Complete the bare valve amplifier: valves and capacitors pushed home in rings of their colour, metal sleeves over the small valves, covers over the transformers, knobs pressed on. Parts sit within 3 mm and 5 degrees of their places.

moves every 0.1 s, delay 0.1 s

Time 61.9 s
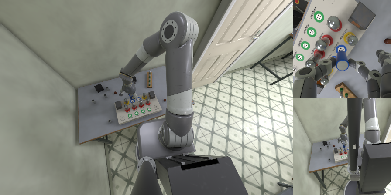C561 R463696363497600502425497566027t500474676i530596676m500524678r470595676e525549338

R501515500
hold
hold
hold
Rt500510497i500501499m500484495r500501499
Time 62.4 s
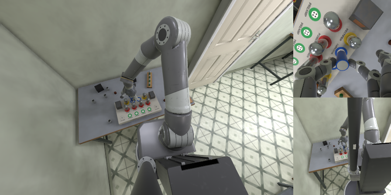C561 R463702363497600503425495566027t500474676i530596676m500524678r470595676e521553341

R501500501t500519493i500505497m500470488r500505498
R502501501t500529487i500504498m500456477
R502503500t500531486i500501499m500454475r500502499
R501504500t500531486i500498501r500497501
R500505500i500496502
R500505500r500497501
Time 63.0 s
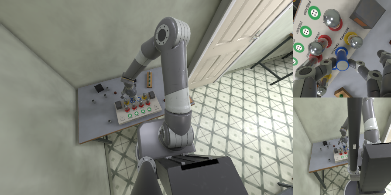C561 R464703363496600503425495566025t500475675i530598675m500523678r470597675e521553342

R500505500r500498501
R500505500
R500505500
R500506500
R500507500
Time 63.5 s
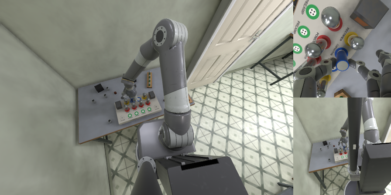C561 R464706364496600503425495566025t500475675i530595676m500523678r470595676e519555343

R501508500
R501509500
R501509500500500500500
R501509500
Re500504504
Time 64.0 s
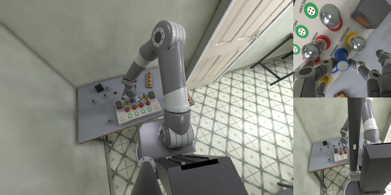C561 R464708364496600503425495566025t500475675i530595676m500524677r470595676e518556344

hold
hold
R500504500t500522492m500466485
R500502500t500506498m500489497
R500501500t500499500m500501500
R501498500t500498500m500502500
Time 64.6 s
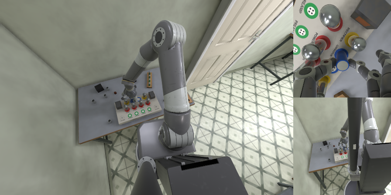C561 R464708363496600503425495566027t500474675i530595676m500524678r470595676e518557344

R501488500t500497500m500503500
R502476501t500496500i500502499m500504500r500502499
R512463503500499500500t500488500i500515492m500510500r500515492
R525458507t500490500i500519489m500509500r500520489
R541466511499498500500i500522486m500506500r500517490
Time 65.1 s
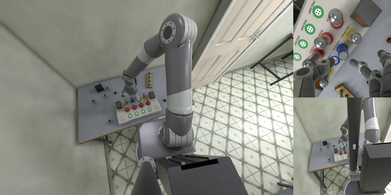C561 R468695365496600504424495565042t500467675i530603673m500532678r470602672e525550339

R552479514499497500500t500497501i500515489r500515490e545487483
R558490516499497500500i500511491r500511491e543493487
R560497517499497500500r500509493e539497489
R560501516500497500500i500504497e536500491
R559504517500497499500r500505496e535503493
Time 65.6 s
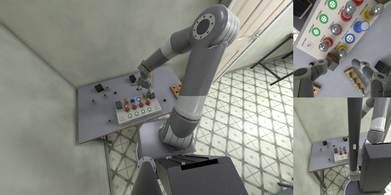C561 R497687372495600503421494561051t500462676i530623658m500536678r470621660e547543329

R559505517500497499500r500503497
R558505516500497499500
R558504516500497499500r500502498
R559504516500497500500
R559505517500497500500
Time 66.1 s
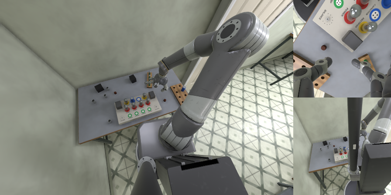C561 R530689381496600503417495555051t500462676i530625657m500536678r470622659e566545324

R558505516500497499500e531513494
R558505516500497499500
R559505516500497499500
R558505516500498499500
R558507516500498499500
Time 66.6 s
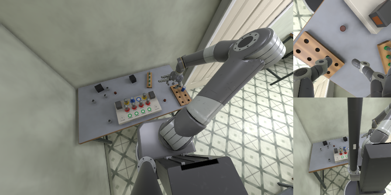C561 R563692390495600502414495550051t500462676i530624657m500536678r470623659e583553320

R558509516500497499500
R557512516501497500500e526526499
R551519515501497500500e524529502
R543524512500498499500e518529507
R525525507
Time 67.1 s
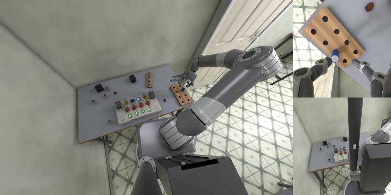C561 R593700398495600502411495545051t500462676i530624657m500536678r470623659e596566320

R508522502501500499500
R500512500
R499503500
hold
hold
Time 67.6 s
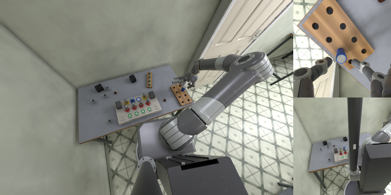C561 R598707399496600502411495545051t500462676i530624657m500536678r470623659e600574323

R500506500t500506500m500495500r500502498
R500513500
R500516500m500495500
R500515500t500506500m500495500
R500511500t500506500m500495500
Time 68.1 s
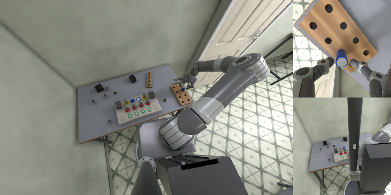C561 R598713399496600502411495545041t500467676i530624657m500531678r470622660e601577324

R500507500t500506500m500495500
Rt500506500m500495500
Rt500506500m500495500
Rt500501499m500498499
Rt500504499i500499501m500494498r500501499
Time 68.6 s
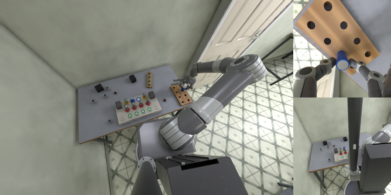C561 R598715399496600502411495545030t500473677i530624657m500526679r470622660e601579325

Rt500506497i500495504m500489496r500498502
R500498499t500508497i500491507m500488496r500493505
R500486499i500492507r500492507
R496474499t500508498i500492506m500488497r500492506
R476470494i500492506r500495503
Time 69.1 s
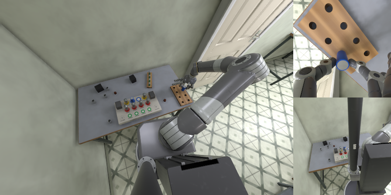C561 R598711399496600502411495545028t500474676i530617664m500525678r470613667e600577324

R454472488i500492505r500496503e483470494
R443477486i500492505m500488496r500495503e479471497
R440483484i500492505r500494503e476473500
R439485483i500492505r500498501e474476502
R439484484i500493504r500496502e473478502
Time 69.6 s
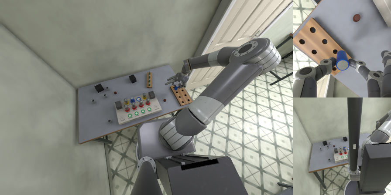C561 R574699393496600503411495545028t500474676i530606671m500525678r470606671e590561322

R439484484i500496502r500495503e472480503
R439485484e471481503
R439485484i500498500e471483503
R439485483e471485502
R439484484i500497501e471486502
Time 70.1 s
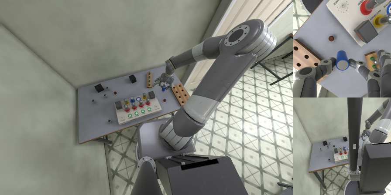C561 R540691384496600503411496545028t500474676i530599675m500525678r470600675e574549323

R440485484i500497501e471488503
R440485484e471490503
R439484484e470492503
R439485483e470494503
R440487483e471497505
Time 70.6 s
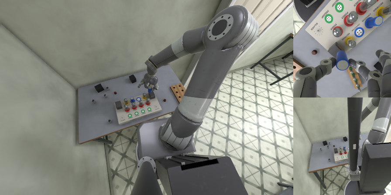C561 R502681375496600503411496545028t500474676i530595676m500525678r470599675e556542325

R443499485
R450515487
R470536493
R490549498
R500544499500499501500
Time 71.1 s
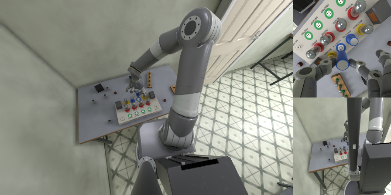C561 R479687369497600502411496545028t500474676i530595676m500525678r470599675e540546334

R502530500
R502515500
R501504500
hold
hold
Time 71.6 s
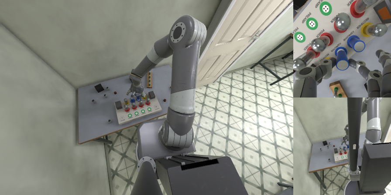C561 R478702368496600502410496544028t500474676i530595676m500525678r470599675e534553342

Rt500511496i500502499m500484494r500501499
R501500501t500520492i500506498m500469487r500503498
R502501501t500531486i500505498m500455476r500502498
R501503501i500501500m500454475r500499500
R500505500t500531486i500497501r500496502
R500505500i500496502r500495502
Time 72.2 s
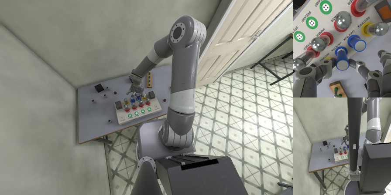C561 R478703369496600502410495544025t500475675i530599674m500524677r470600674e534553342

R501505500e501504504
R501505500
R500505500
R499505500i500499500r500499501
R500506500
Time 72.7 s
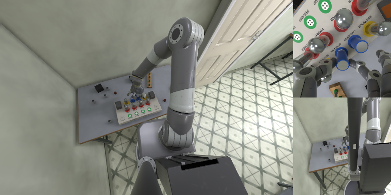C561 R479705369496600502410495544025t500475675i530596676m500524677r470596676e534555344

R500507500
R500508500
R500509500
R500509500500500500500
hold
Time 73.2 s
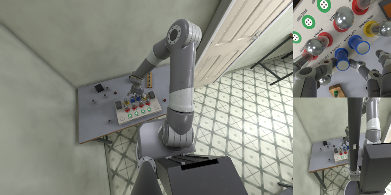C561 R478708369496600502411495544025t500476675i530595676m500524677r470595676e532557346

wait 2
R500504500t500520492m500468486
R500502500t500505499m500492498
R500501500t500499500m500501500
R500498500t500498500m500502500
R500489500t500497500m500503500
R500476501t500495500i500504498m500504500r500504498
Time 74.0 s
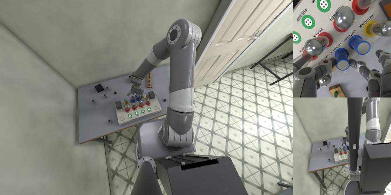C561 R479707369496600502411495545030t500473675i530595676m500527678r470595676e533557345

R503461506500499500500t500492500i500515492m500506500r500516491
R506456515500497500500i500520489r500519489
R512470533500493500500i500520488m500503500r500519488e527498495
R518490549499490500500i500516489r500515489
R521505557499489500500i500510492r500511491
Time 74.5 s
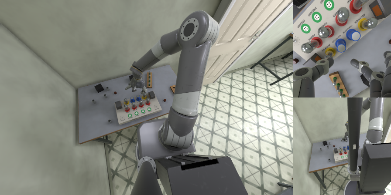C561 R481690377496600503408495539044t500466675i530613666m500533678r470612667e542549339

R521511556500489500500i500506494r500508494
R520514555500489500500i500503497
R520516555500489500500i500505496
R520517555501489500500i500503497
R520516554501489499500i500504496e505537520
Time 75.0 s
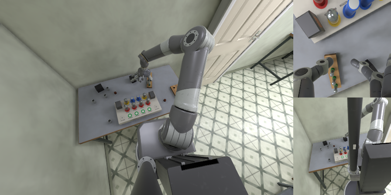C561 R493695407495600500402495519045t500465675i530621660m500533678r470625657e551567350

R520516554501489499500
R520517554501489500500
R519517552502489500500
R516517546502490500500
R511516532501494499500
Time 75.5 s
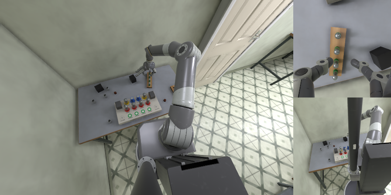C561 R504704434495600499400495499045t500465675i530625657m500533678r470624657e550589361

R506515517501497499500
R502508507
R500502501
Rr500500499
R500500500501500500500
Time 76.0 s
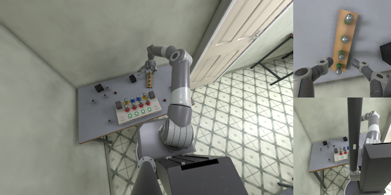C561 R508710446496600499401496491045t500465675i530625656m500533678r470624657e547599365

Rr500501499
hold
R499501500t500503500m500496500
R499507500t500504500m500495500
R500514499
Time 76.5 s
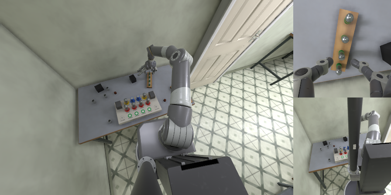C561 R508711446496600500401496490045t500465675i530625656m500533678r470625656e547599365

R500519499t500504500m500495500
R500519500t500504500m500495500
R500514500
R500508500t500504500m500495500
Rt500504500m500495500
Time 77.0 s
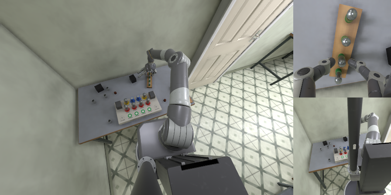C561 R508719446496600499401496490031t500471675i530625656m500525678r470625657e546604366

hold
Rt500504500m500495500
Rm500495500
Rt500504500
Rt500504501m500495500
